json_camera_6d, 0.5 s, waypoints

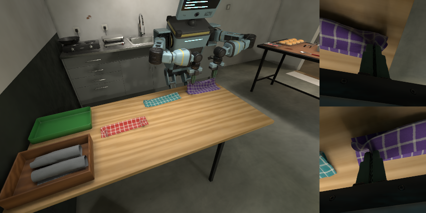R 276 -206 1266, 2 78 63, 95 -22 24, 3. L 467 -262 1318, 1 77 63, 94 -22 25, 3. Base. Camera 681, -4 -81 -59
{"right": {"position": [0.276, -0.206, 1.266], "rotation": [-0.321, -0.590, 0.741, 0.947, -0.217, 0.237], "gripper": 0.003}, "left": {"position": [0.467, -0.262, 1.318], "rotation": [-0.328, -0.597, 0.732, 0.945, -0.216, 0.248], "gripper": 0.003}, "base": [0.000, 0.000, 0.000]}

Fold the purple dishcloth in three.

{"right": {"position": [0.276, -0.183, 1.274], "rotation": [-0.289, -0.597, 0.748, 0.957, -0.198, 0.212], "gripper": 0.005}, "left": {"position": [0.472, -0.231, 1.321], "rotation": [-0.303, -0.602, 0.738, 0.953, -0.201, 0.227], "gripper": 0.006}, "base": [0.000, 0.000, 0.000]}
